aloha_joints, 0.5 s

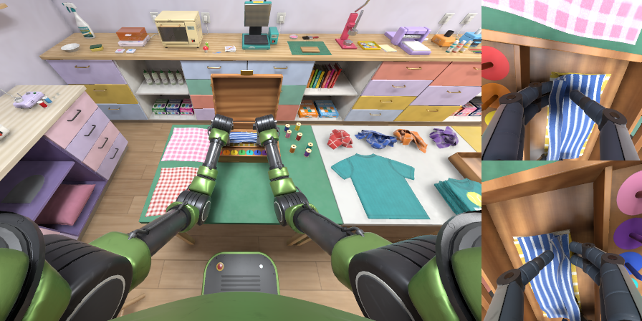R joints -12 29 81 -13 -64 -163, 722 -107 840, 14 0 -99, -99 7 -13, 24, tips 0 -21 145, 12 19 147, -12 20 146. L joints -15 31 79 -14 -63 -162, 723 78 841, 14 0 -99, 99 3 14, 23, tips 0 21 145, 12 -19 147, -12 -20 147. Torso joints 538. Base. Head 0 55. Camera 108 0 1532, 57 0 -82, 0 -100 0
[-0.266, 0.532, 1.378, -0.247, -1.107, -2.827, 0.19, 0.000, 0.021, 0.145, 0.012, -0.019, 0.147, -0.012, -0.020, 0.147, -0.216, 0.510, 1.415, -0.223, -1.116, -2.840, 0.19, 0.000, -0.021, 0.145, 0.012, 0.019, 0.147, -0.012, 0.020, 0.146, 0.538, 0.000, 0.000, 0.000, -0.002, 0.961]

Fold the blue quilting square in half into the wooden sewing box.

[-0.266, 0.538, 1.447, -0.240, -1.178, -2.845, 0.19, 0.000, 0.021, 0.145, 0.012, -0.022, 0.148, -0.012, -0.020, 0.147, -0.217, 0.517, 1.481, -0.217, -1.186, -2.856, 0.19, 0.000, -0.021, 0.145, 0.012, 0.020, 0.147, -0.012, 0.021, 0.147, 0.538, 0.000, 0.000, 0.000, -0.002, 0.960]
